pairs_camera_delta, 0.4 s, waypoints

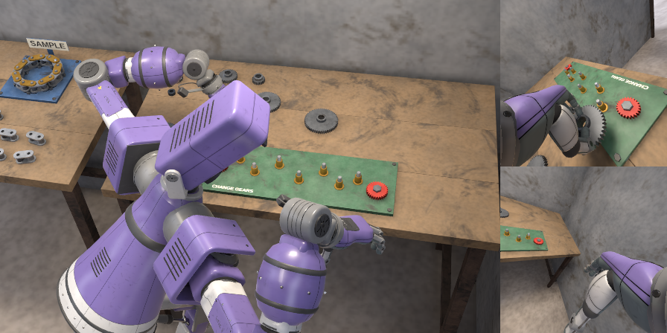R 193 173 1289, 6 67 74, 88 -38 27, 96, tips 15 -12 123, 21 106 124, 4 106 125, -13 107 122. L -54 -107 1875, 6 67 74, -87 -33 36, 13, tips 18 -28 107, 17 -67 109, 6 -45 63, -11 -42 56. Base. Camera 1390, -6 -67 -74

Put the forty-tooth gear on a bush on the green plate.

R: position x=+0 y=+0 z=+1 rotation rx=+0.1 ry=+0.0 rz=+0.0 | L: position x=+23 y=+47 z=-40 rotation rx=+0.1 ry=+2.9 rz=+2.7 grip=-13 thumb thumb_x=+2 thumb_y=-27 thumb_z=-16 index index_x=+6 index_y=+28 index_z=-20 middle middle_x=+0 middle_y=+0 middle_z=+0 ring ring_x=+0 ring_y=+0 ring_z=+0
